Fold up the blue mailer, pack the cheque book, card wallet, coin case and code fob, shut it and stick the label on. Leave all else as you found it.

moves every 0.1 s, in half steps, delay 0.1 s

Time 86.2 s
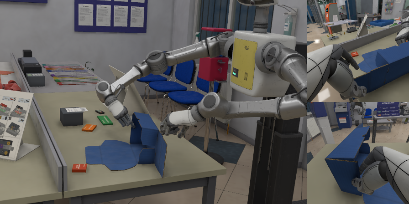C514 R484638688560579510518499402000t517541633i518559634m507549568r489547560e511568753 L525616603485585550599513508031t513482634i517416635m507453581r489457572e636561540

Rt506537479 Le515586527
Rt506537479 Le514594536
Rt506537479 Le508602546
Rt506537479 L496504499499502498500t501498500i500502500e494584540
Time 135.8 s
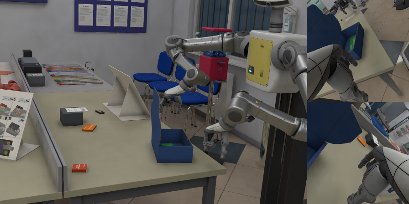C514 R530628725498598519400496508052t511504634i516597636m507547580r489543571e536551795 L571637611500600500555500417051t511495634i516403635m507453580r489456571e667604586

B507497500
B519492500
B531486500
B539482500
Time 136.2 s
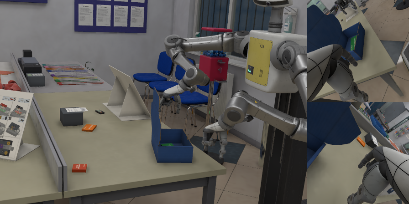C514 R528627726497598520400496508052t511504634i516597636m507547580r489543571e532551796 L570636612500600500555500417051t511495634i516403635m507453580r489456571e663604587

B544480500
B545480500
B541482500
R508496499 B533486500
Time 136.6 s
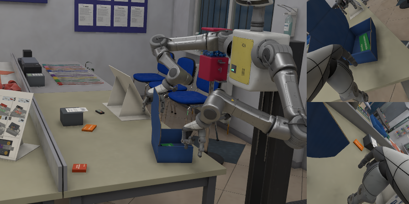C514 R508628730498598519400497508052t511504634i516597636m507547580r489543571e512551800 L549637616500600500555500417051t511495634i516403635m507453580r489456571e643604591

B521491500
B509496500
hold
hold
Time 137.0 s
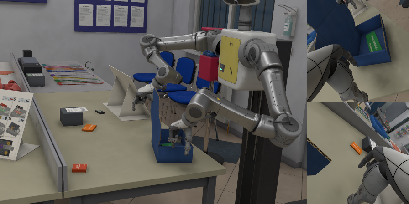C514 R495628732498598519400497508052t511504634i516597636m507547580r489543571e501551802 L536637618501600500555500417051t511495634i516403635m507453580r489456571e633604593

hold
hold
hold
hold
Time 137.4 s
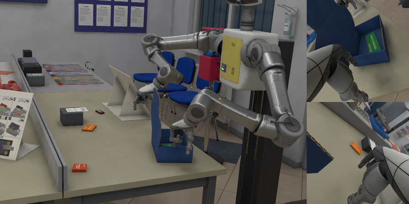C514 R496628732498598520400496508052t511504634i516597636m507547580r489543571e502551801 L537637618500600500555500417051t511495634i516403635m507453580r489456571e633604593

hold
hold
hold
R472496505
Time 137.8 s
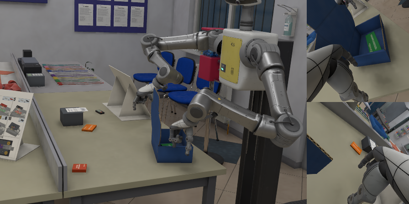C514 R495628732498598519400496508052t511504634i516597636m507547580r489543571e501551802 L537636618500600500555500417051t511495634i516403635m507453580r489456571e633604593

R440492509497502499500
R414490513496504499500e504474524
R398488516494504502500e504472524
R391486514494504502500e502480514
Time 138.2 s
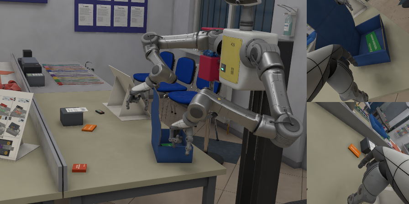C514 R484627733499598518401497510052t511504634i516597636m507547580r489543571e502547805 L537637618500600500555500417051t511495634i516403635m507453580r489456571e633604593

R389486515494504500500e502484512
R389484515494504500500e498486501
R388484517494504502500e498492494 Le496500501
R387484515494504502500e495494485
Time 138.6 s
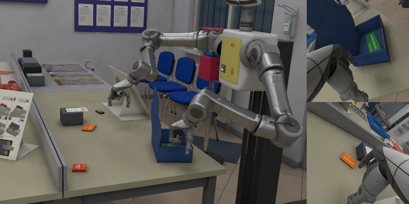C514 R460624735500599515401498513052t511504634i516597636m507547580r489543571e502543807 L537637618500600500555500417051t511495634i516403635m507453580r489456571e633605592

R389486515494504502500
R394492515494504502500
R399500513497504503500
R423530510497504503500
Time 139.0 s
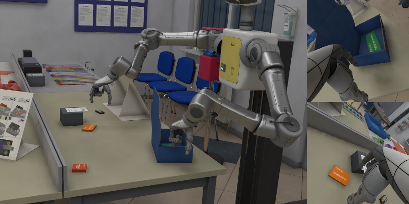C514 R435622738501599511401499516052t511504634i516597636m507547580r489543571e501543803 L537637618500600500555500417051t511495634i516403635m507453580r489456571e633604593

R456560506e497546465
R482576504e501550470
R497578503e505552477
R503578503e505554475
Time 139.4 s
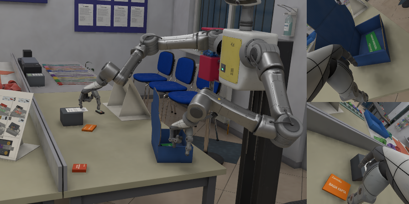C514 R423633739501599510402499518052t511504634i516598636m507547580r489543571e500551797 L537637618500600500555500417051t511495634i516403635m507453580r489456571e633604593

R504578501e506554473
R504566501
R503548501
R503524501
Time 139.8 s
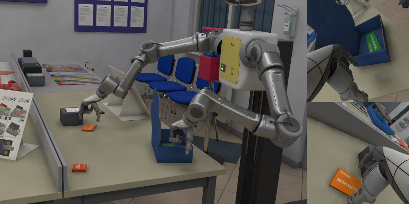C514 R423649739501599510402499518052t511504634i516598636m507547580r489543571e502561792 L537637618500600500555500417051t511495634i516403635m507453580r489456571e633604593

hold
hold
R503498503
R503504503t500501500i500499500
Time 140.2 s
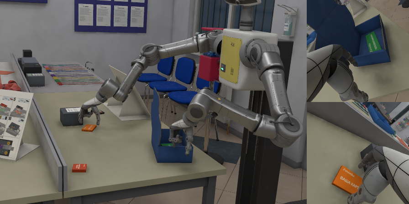C514 R423652739500599510402498518052t511504634i516598636m507547580r489543571e502563791 L537636618500600500555500417051t511495634i516403635m507453580r489456571e633604593

R503524503t501504500i500496500
R501542504498502501500
R501532504t501504500i500495500
Rt501504500i500495500
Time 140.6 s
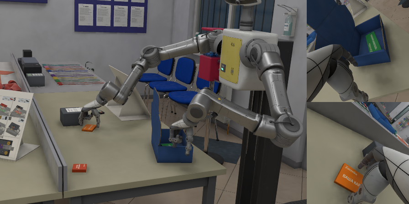C514 R423657739500600510402499518047t511507634i516594635m507547580r489543571e503567790 L537637618500600500555500417051t511495634i516403635m507453580r489456571e633604593

Rt501505500i500495500
Ri500495500
R503502501i500495500
Rt500504500i500495500
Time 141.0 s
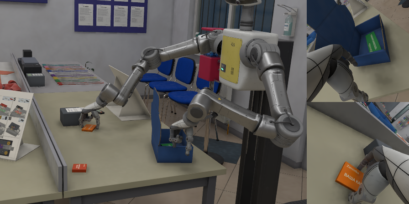C514 R423658740500600510402498519043t512509634i516589635m507547580r489543571e503568790 L537637618500600500555500417051t511495634i516403635m507453580r489456571e633604593

Rt501504500i501495500
Ri501495500
Ri501495500
Rt501504500i500495500
Ri500495500
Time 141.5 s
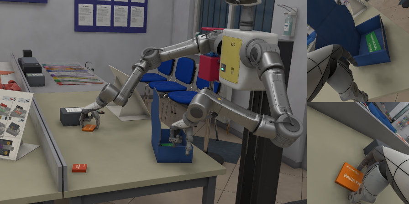C514 R423658740500600510402498519040t512510634i516586635m507547580r489543571e503568790 L537637618500600500555500417051t511495634i516403635m507453580r489456571e633604593

Ri500495500
Rt500504501i500495500
Rt500500501i501499500
Rt500507500i501493499m500500499r500500499
Rt501513499i502487498m500500497r500500497
R503500503t501518498i502482497m500500496
